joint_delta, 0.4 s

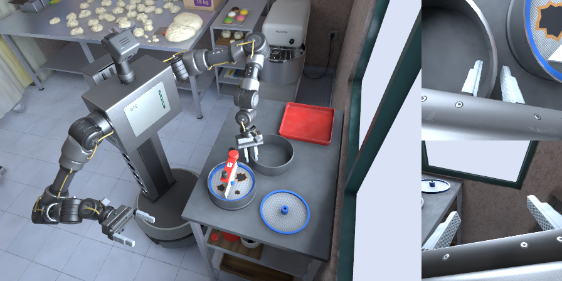R joints -15 48 27 141 -32 -24 -134, 479 -371 182, 95 30 -8, 30 -86 41, 110. L joints 111 33 -124 115 -46 -8 -51, 540 181 46, 29 -24 -93, -64 -77 0, 30. Torso joints 669. Camera 1002 -468 1066, -50 45 -74, 76 64 -11

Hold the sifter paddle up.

R625485338510477441535453 L561522514541453533559518
